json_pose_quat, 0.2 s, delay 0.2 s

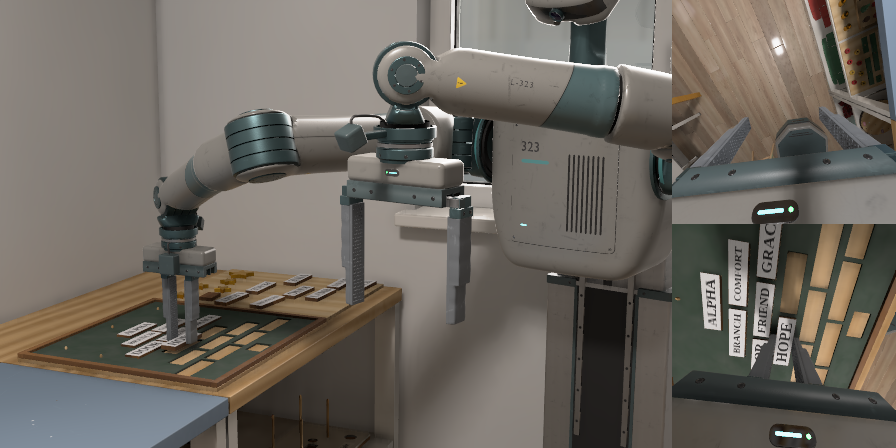R 395 -620 32, 0 0 -100, -26 97 0, 29. L 709 92 272, 0 0 -100, 0 -100 0, 128. Camera 1659 752 572, -77 -61 -18, -62 78 0
{"right": {"position": [0.395, -0.620, 0.032], "rotation": [0.001, 0.129, -0.992, 0.000], "gripper": 0.029}, "left": {"position": [0.709, 0.092, 0.272], "rotation": [0.000, -1.000, 0.000, 0.001], "gripper": 0.128}}

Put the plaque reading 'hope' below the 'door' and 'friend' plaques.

{"right": {"position": [0.394, -0.620, 0.022], "rotation": [0.001, 0.126, -0.992, -0.001], "gripper": 0.022}, "left": {"rotation": [0.000, -1.000, -0.001, 0.001]}}
